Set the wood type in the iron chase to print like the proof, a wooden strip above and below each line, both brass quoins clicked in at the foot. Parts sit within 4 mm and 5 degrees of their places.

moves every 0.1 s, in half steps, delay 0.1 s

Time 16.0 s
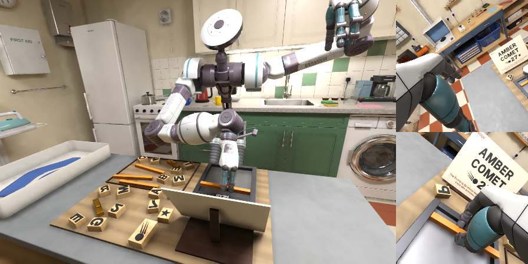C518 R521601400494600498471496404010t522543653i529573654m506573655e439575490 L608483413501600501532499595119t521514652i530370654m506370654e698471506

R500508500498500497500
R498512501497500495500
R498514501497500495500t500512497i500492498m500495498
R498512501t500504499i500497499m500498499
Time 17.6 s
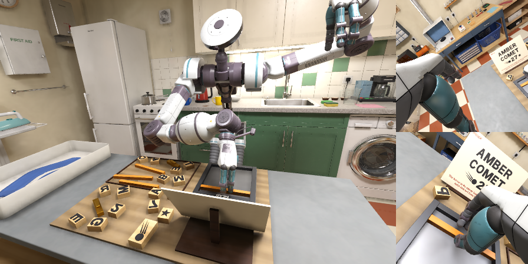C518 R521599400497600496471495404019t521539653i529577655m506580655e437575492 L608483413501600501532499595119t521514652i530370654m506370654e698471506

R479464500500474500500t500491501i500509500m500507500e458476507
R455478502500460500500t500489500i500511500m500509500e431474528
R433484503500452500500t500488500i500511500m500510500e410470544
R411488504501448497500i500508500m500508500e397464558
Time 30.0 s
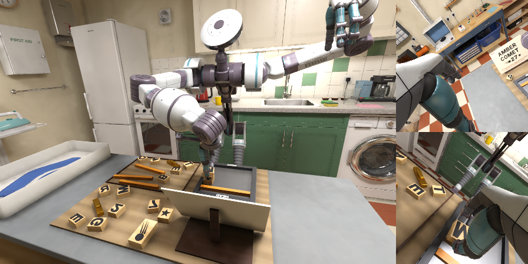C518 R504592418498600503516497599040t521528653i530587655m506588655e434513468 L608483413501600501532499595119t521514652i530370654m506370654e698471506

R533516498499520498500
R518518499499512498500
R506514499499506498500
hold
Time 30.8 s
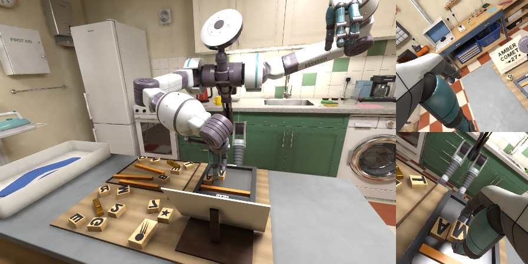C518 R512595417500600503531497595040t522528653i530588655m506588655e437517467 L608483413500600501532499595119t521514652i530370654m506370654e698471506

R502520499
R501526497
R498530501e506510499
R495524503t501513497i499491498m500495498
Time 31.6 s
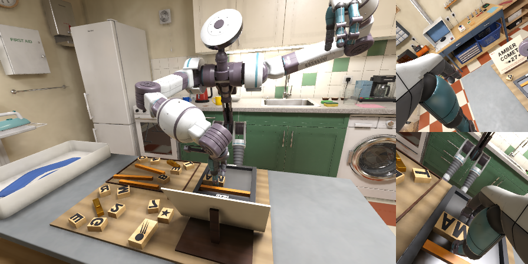C518 R512602417501600504529495596043t522526653i530589655m505589654e439521467 L608483413500600501532499595119t521514652i530370654m506370654e698471506

Rt500499500i500501500m500501500
Rt500497500i500503500m500503500
Rt500495500i500505500m500505500
Rt500497500i500504500
Ri500502500
R500496500t499500500
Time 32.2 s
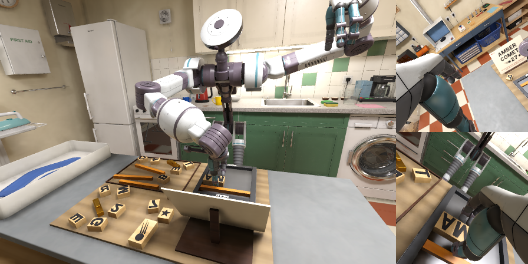C518 R512603417501600504529495596052t522522653i530594655m505594655e439521467 L608483413500600501532499595119t521514652i530370654m506370654e698471506

R500488500
R500476500
R500466500
R494462501500514500500e477478508
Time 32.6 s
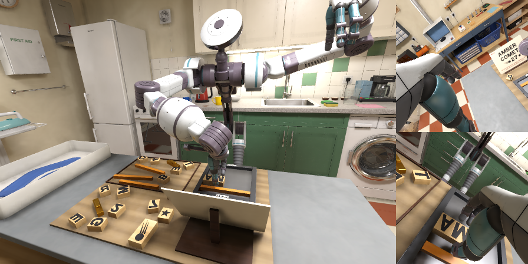C518 R512600417501600504529495596052t521522653i530594655m505594655e438520467 L608483413500600501532499595119t521514652i530370654m506370654e698471506

R485466502500530500500e459480516
R463474504500550500500e428484536
R441482510500564500500e402492558
R417484515500572500500e381492578
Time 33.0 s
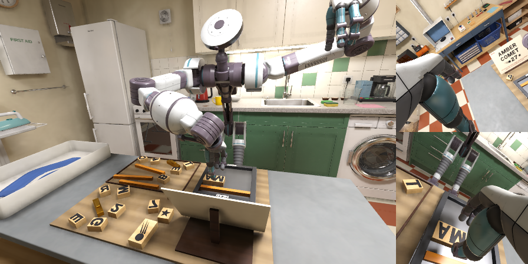C518 R509593418501600504547496588052t521522653i530594655m505594655e430516470 L609483413500600501532499595119t521514652i530370654m506370654e698471506

R402490518500572500500e376492593
R396492519500574500500e379492603
R396494519499574498500e385490610
R396498519499572498500e398488612
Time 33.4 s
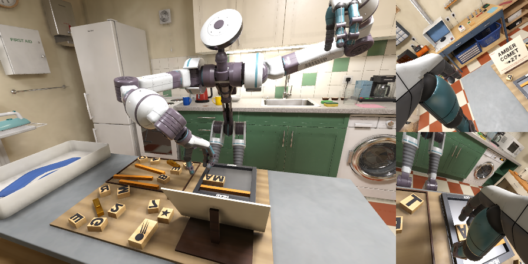C518 R490591421502600502585497553052t521522653i530594655m505594655e406514488 L608483413500600501532499595119t521514652i530370654m506370654e698471506

R396502519500572500500e409488615
R398504518500574500500e419486617
R401508519500572500500e430486613
R413508517500572500500e443484603
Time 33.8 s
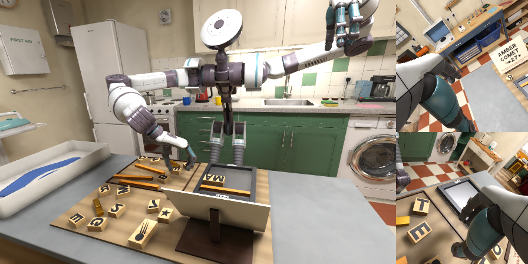C518 R469591425502600501600498503052t521522653i530594655m505594655e386511511 L608483413500600501532499595119t521514652i530370654m506370654e698471506

R431510511498572501500e455480592
R457518508498560501500e469484568
R475524505498544501500e482488542
R489522501500526500500e491494521
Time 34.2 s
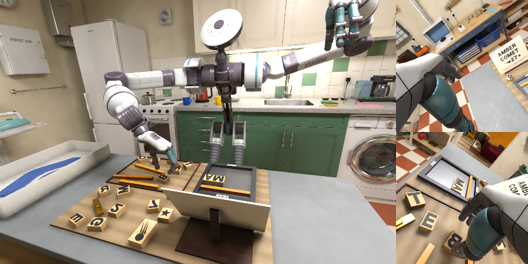C518 R455593428502600499589498455052t521522653i530594655m505594655e377507530 L608483413500600501532499595119t521514652i530370654m506370654e698471506

R497510499e496496509
Re500498500
R500500500
hold
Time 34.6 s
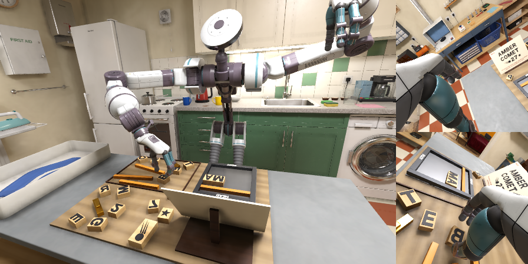C518 R453596428502600499584498445052t521522653i530594655m505594655e376506532 L608483412500600501532499595119t521514652i530370654m506370654e698471506

hold
R500512500
R499524498499502498500t500502500i500498500m500498500
R499534498t500505500i500495500m500495500
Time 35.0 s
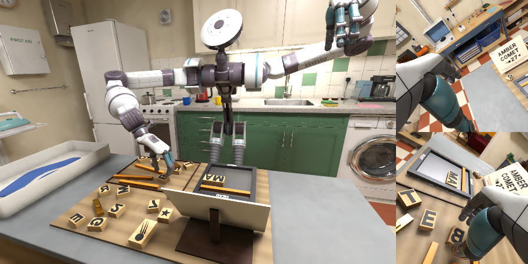C518 R453597428502600499584498445052t521522653i530594655m505594655e376506532 L608483413500600501532499595119t521514652i530370654m506370654e698471506

R500532500i500495500
R501524502t500504500i500495500m500495500
R500514500t500504500i500496500m500496500
Rt500502500i500498500m500499500
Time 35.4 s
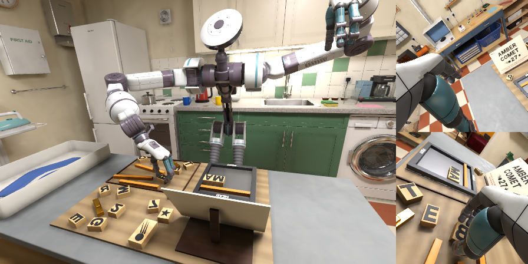C518 R453603428503600499583497444043t521526653i530589655m505589655e376510531 L608483413501600501532499595119t521514652i530370654m506370654e698471506

Rt501509499i500495499m500498499
Rt501516497i500491498m501496498
Rt501517496i500489497m501495498
Rt501518496i499488497m500493498
R501492502
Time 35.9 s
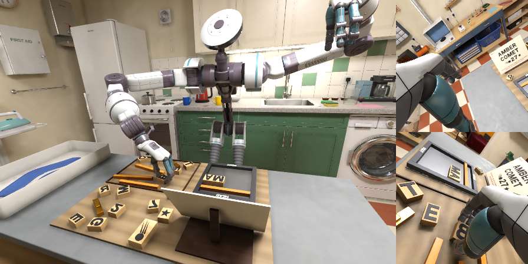C518 R453604428503600499583497444040t521528653i530588654m506589654e376510531 L608483413500600501532499595119t521514652i530370654m506370654e698471506

R500482500
R500466500e497478504
R502458499
R508460498500510500500
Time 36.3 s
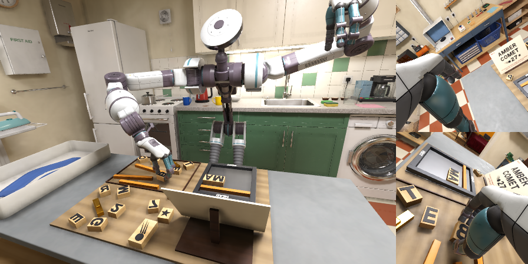C518 R453599428503600499583497445040t521528653i529588654m505588654e376508532 L608483413501600501532499595119t521514652i530370654m506370654e698471506

R516472496500520500500
R536482494501528502500
R552488491501534502500
R569490489500536500500e515486466
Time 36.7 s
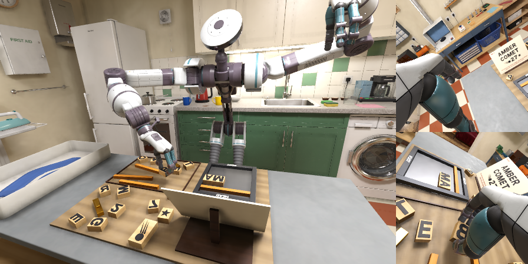C518 R460593426502600499571498430040t521528653i529588654m505588654e377500530 L608483413501600501532499595119t521514652i530370654m506370654e698471506

R579494485499534498500e514526467
R582494483499536498500e517546461
R587498483500538500500
R590494481498540501500
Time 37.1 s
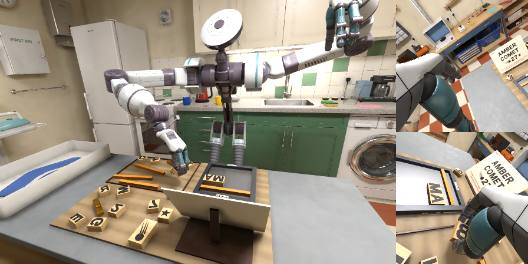C518 R476592423502600499551498414040t521528653i529588654m505588654e381506521 L608483413501600501532499595119t521514652i530370654m506370654e698471506

R593496482498540501500
R593498482498540501500e550538421
R590500481498540501500e560536416
R591502483498540501500e569532411
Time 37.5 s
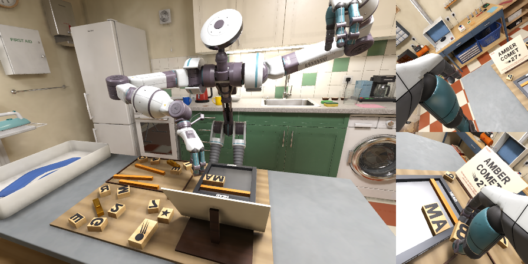C518 R493592419501600497528497404040t521528653i529588654m505588654e388512509 L608483413501600501532499595119t521514652i530370654m506370654e698471506

R591504483500540500500e580534409
R591506483500540500500e587532410
R589506482499540503500e594526410
R579510485499538503500e593526420
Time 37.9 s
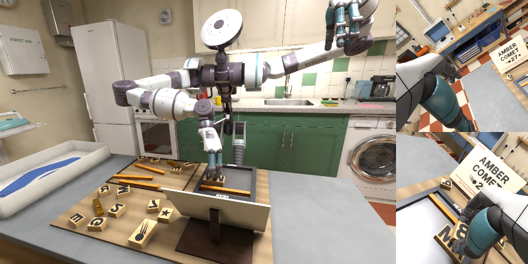C518 R511592416501600497499497400040t521528653i529588654m505588654e403519491 L608483413501600501532499595119t521514652i530370654m506370654e698470506

R564510487501538502500
R543512492500534500500
R526516497500526500500
R512514500499516503500
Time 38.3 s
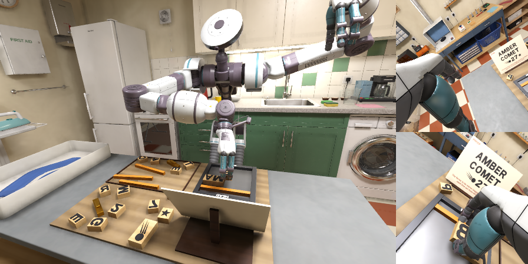C518 R523594413500600497474497404040t521528653i529588654m505588654e420524478 L609483412501600501532499595119t521514652i530370654m506370654e698471506

hold
hold
hold
R500502500
R501506497
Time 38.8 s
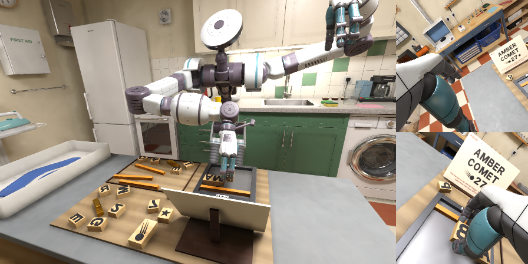C518 R524596413498600496469496405040t521528653i529588654m505588654e424527476 L608483413501600501532499595119t521514652i530370654m506370654e698471506

R501510497501500497500
R499518498
R498526501e499510503
R498530501e501510502
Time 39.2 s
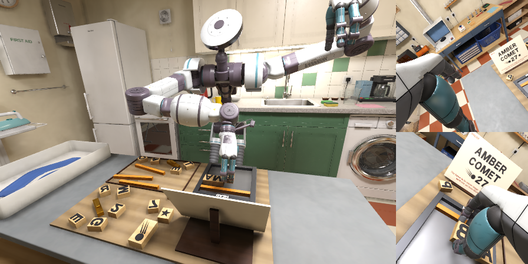C518 R524598413499600497469497405040t521528653i529588654m505588654e424529476 L608483413500600501532499595119t521514652i530370654m506370654e698471506

R497526499t501513497i500491498m500495499e499510503
R496518500t500504500i500497500m500498500
Rt500499500i500501500m500501500
hold
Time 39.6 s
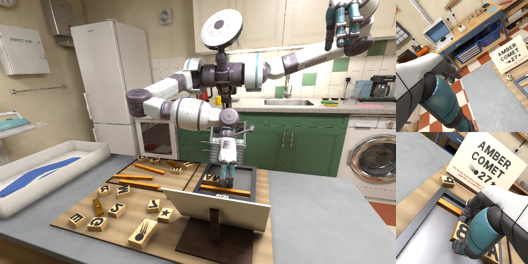C518 R524603413499600497469497405041t521527653i530588654m505588654e424530477 L608483413500600501532499595119t521514652i530370654m506370654e698471506

Ri500501500m500501500
Rt500499500i500501500m500501500
Rt500497500i500503500m500503500
Rt500496500i500504500m500504500
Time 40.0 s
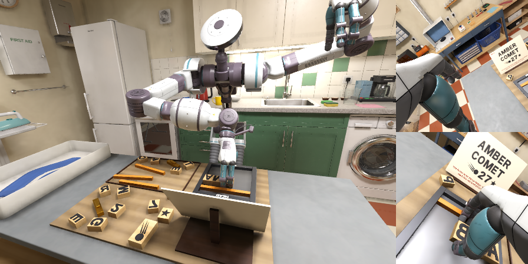C518 R523603413499600497469497405046t521525653i530591654m505591654e424530477 L608483413500600501532499595119t521514652i530370654m506370654e698471506

hold
Ri500501500
hold
hold
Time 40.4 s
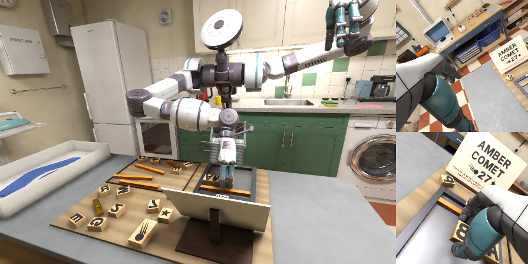C518 R523603413499600497469497405051t521522653i530593655m505593654e424530477 L608483413500600501532499595119t521514652i530370654m506370654e698471506

R500494500
R500486500
R500472500
R498462501500498500500i500501500m501501500
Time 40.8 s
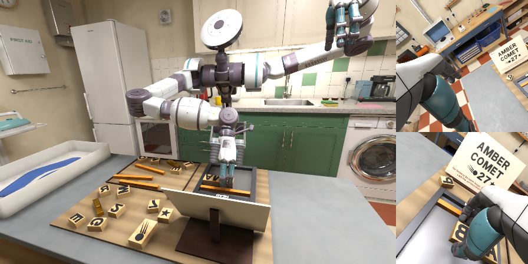C518 R523601413499600497469497405051t521522653i530593655m505594654e424530477 L608483413500600501532499595119t521514652i530370654m506370654e698471506

R491460505500484500500e476470511
R481466511500470500500e455462525
R458474524500454500500e423458550
R435484535500444500500e397462578
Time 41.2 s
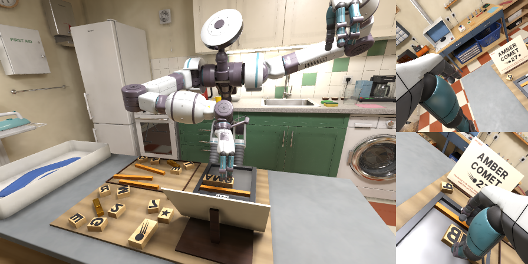C518 R520593415499600497488496401052t521522653i530594655m506594654e414522482 L609483412500600501532499595119t521514652i530370654m506370654e698471506

R413488544502438499500e381462603
R402488550501436497500e385454618
R398496555502436499500e391454625
R398496555502438499500e410450622
